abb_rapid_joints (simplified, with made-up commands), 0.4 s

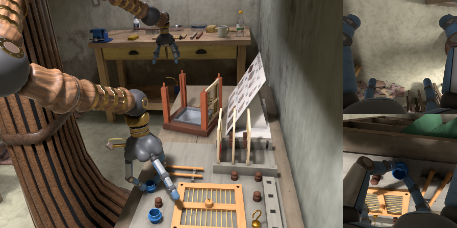R joints 74 74 -138 122 39 -66 28, 414 -349 43, 8 -9 -99, 74 67 0, 33, tips 0 -27 178, 145 0 158, 0 26 178, -146 0 157. L joints 43 57 70 52 -52 -84 41, 366 938 105, 0 0 -100, 67 -74 0, 195, tips 0 110 179, 110 0 179, 0 -110 179, -110 0 179. Torso joints 494. Camera 584 -1123 673, -9 89 -44, 100 7 -7
T_ROB_R: MoveAbsJ [74.1,74.1,-138.4,122.5,39.0,-65.7,28.0], v10, fine, tool0;
T_ROB_R: g_MoveTo 33.0;
T_ROB_R: Set_thumb [0.0,-27.0,178.3];
T_ROB_R: Set_index [145.5,-0.2,158.0];
T_ROB_R: Set_middle [-0.1,25.6,178.1];
T_ROB_R: Set_ring [-145.8,-0.1,157.4];
T_ROB_L: MoveAbsJ [42.8,56.9,69.6,51.9,-52.0,-83.7,41.5], v10, fine, tool0;
T_ROB_L: g_MoveTo 195.4;
T_ROB_L: Set_thumb [0.0,109.7,178.9];
T_ROB_L: Set_index [109.8,0.0,178.8];
T_ROB_L: Set_middle [0.0,-109.8,178.8];
T_ROB_L: Set_ring [-109.8,0.0,178.8];
Set_torso [494.1];

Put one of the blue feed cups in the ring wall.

T_ROB_R: g_MoveTo 14.4;
T_ROB_R: Set_thumb [0.0,-22.3,177.8];
T_ROB_R: Set_index [145.0,0.8,158.3];
T_ROB_R: Set_middle [-0.1,20.4,177.1];
T_ROB_R: Set_ring [-145.8,-0.1,157.8];
